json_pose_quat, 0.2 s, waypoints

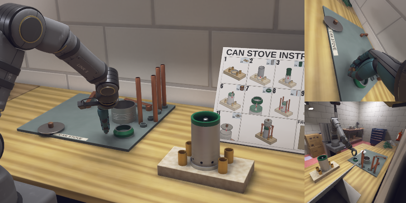R 514 -19 53, 0 0 -100, 80 61 0, 10, tips 13 26 104, 17 49 106, 4 48 105. Base. Camera -420 -670 573, 83 43 -36, 44 -90 -5
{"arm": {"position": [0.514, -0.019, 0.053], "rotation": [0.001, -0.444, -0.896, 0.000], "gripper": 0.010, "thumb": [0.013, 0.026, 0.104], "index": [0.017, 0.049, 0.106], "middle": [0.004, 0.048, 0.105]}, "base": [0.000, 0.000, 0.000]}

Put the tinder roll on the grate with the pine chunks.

{"arm": {"position": [0.514, -0.019, 0.068], "gripper": 0.000, "thumb": [0.013, 0.033, 0.102], "index": [0.017, 0.042, 0.104], "middle": [0.004, 0.045, 0.104]}}
